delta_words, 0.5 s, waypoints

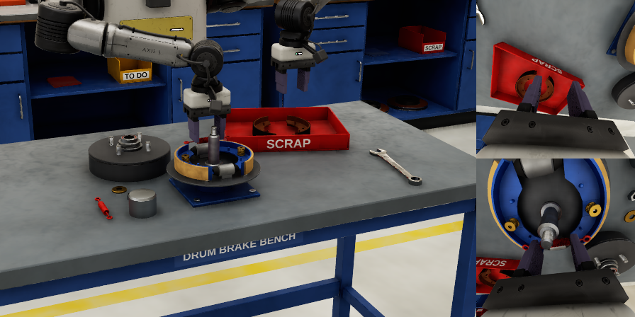R -62 561 1603, 0 100 0, -92 0 -40, 49. L 138 494 1768, 0 100 0, -92 0 -40, 46. Base. Camera 682, 1 36 93, 100 -1 0

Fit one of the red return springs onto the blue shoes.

R right 1 down 12 ccw 1 close 10 B500500500
